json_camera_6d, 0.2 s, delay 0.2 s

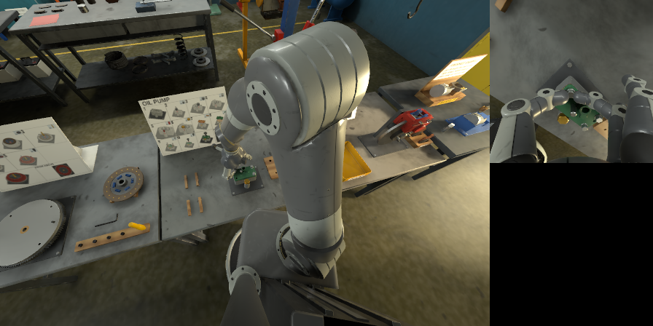R -51 34 801, 0 50 87, 51 -75 43, 7, tips 0 -17 159, 30 98 175, 0 13 161, -30 102 174. Base. Head 8 60. Camera 791, 0 -50 -87
{"arm": {"position": [-0.051, 0.034, 0.801], "rotation": [-0.860, -0.441, 0.257, 0.511, -0.746, 0.428], "gripper": 0.007, "thumb": [0.000, -0.017, 0.159], "index": [0.030, 0.098, 0.175], "middle": [0.000, 0.013, 0.161], "ring": [-0.030, 0.102, 0.174]}, "base": [0.000, 0.000, 0.000], "head": [0.139, 1.047]}

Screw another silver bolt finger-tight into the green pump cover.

{"arm": {"position": [-0.051, 0.036, 0.801], "rotation": [-0.862, -0.437, 0.256, 0.506, -0.748, 0.429], "gripper": 0.018, "thumb": [0.000, -0.022, 0.159], "index": [0.030, 0.102, 0.173], "middle": [0.000, 0.019, 0.161], "ring": [-0.030, 0.104, 0.172]}, "base": [0.000, 0.000, 0.000], "head": [0.139, 1.045]}
